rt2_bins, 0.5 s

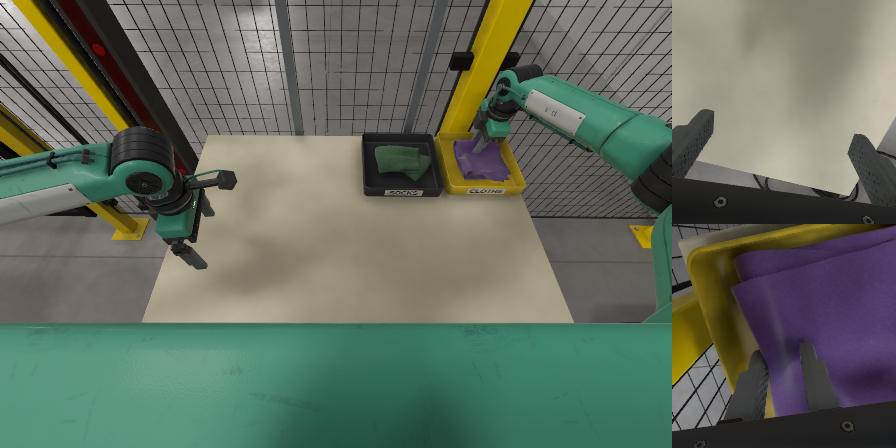R 756 -413 850, 12 1 -99, -99 1 -12, 26. L 394 263 945, -1 1 -100, -99 -11 1, 110. Base. Head 0 58. Camera 124 0 1439, 52 0 -85, 0 -100 0

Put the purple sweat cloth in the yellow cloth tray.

0 123 135 155 128 132 128 172 128 128 128 128 128 128 0 128 128 128 128 128
